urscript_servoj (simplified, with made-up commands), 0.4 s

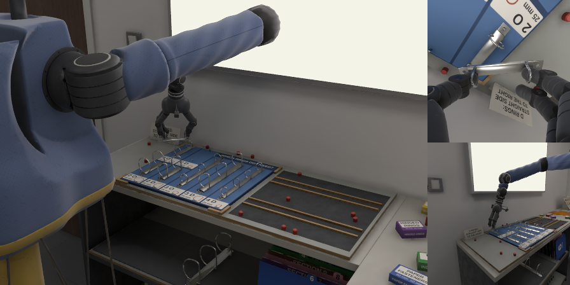R joints 100 17 -111 101 -57 -5 48, 782 104 885, 21 21 -96, -59 80 4, 62, tips 0 -44 176, 15 43 174, -15 38 175. Torso joints 685. Base. Camera -735 -1113 1599, 77 52 -36, 56 -83 -1
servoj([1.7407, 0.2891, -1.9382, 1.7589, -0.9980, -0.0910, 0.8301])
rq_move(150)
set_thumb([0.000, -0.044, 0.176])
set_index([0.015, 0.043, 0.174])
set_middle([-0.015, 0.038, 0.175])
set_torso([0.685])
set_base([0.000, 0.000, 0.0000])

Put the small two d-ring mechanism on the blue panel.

servoj([1.7769, 0.4001, -1.9665, 1.7825, -0.9227, 0.0186, 0.4615])
rq_move(176)
set_thumb([0.000, -0.040, 0.176])
set_index([0.015, 0.037, 0.173])
set_middle([-0.015, 0.038, 0.174])
set_torso([0.686])
